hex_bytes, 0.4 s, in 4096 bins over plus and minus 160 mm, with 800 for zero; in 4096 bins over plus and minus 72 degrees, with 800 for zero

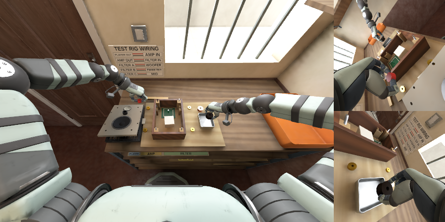R 246 540 347, 0 100 0, -64 0 77, 21, tips 12 16 104, 12 60 105, 6 38 53, -9 36 47. L -148 472 393, -1 100 0, -100 -1 -1, 9, tips 14 -23 91, 15 -53 92, 6 -37 55, -8 -35 49. Base. Head 0 55. Camera 637, 0 82 57, 100 0 0

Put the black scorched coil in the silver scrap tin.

7FC7FD8AC800800800EE4800800800800800800800800800800800800800805801800800800FFF800800800800800800800800800800800800800800800800800
